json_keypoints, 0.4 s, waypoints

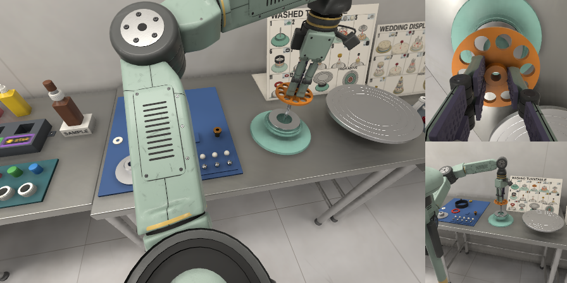R 637 -313 178, 0 1 -100, 91 -42 0, 24. Base. Head -10 50. Camera 232 -14 486, 63 -11 -77, -17 -99 0
{"arm": {"points": [636.6, -314.3, 298.0, 616.6, -304.0, 178.2, 656.5, -322.2, 177.9]}, "base": [0.0, 0.0, 0.000], "head": [-0.173, 0.874]}

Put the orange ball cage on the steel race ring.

{"arm": {"points": [636.5, -314.1, 267.1, 618.7, -305.9, 147.1, 653.7, -321.7, 147.0]}, "base": [0.0, -0.1, 0.000], "head": [-0.172, 0.872]}
